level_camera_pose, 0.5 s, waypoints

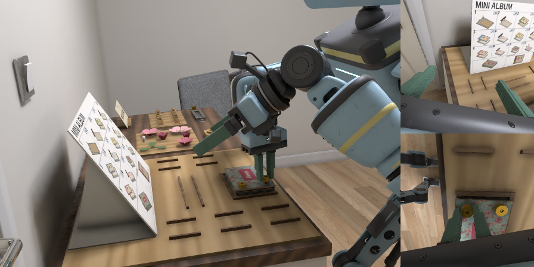R 142 426 983, 1 100 1, -91 1 -40, 21. L 3 225 706, -79 58 22, 28 1 96, 110. Base. Camera 482, -2 29 96, 100 7 0
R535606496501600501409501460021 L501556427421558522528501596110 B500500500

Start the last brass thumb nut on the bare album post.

R535608496501600501409501460000
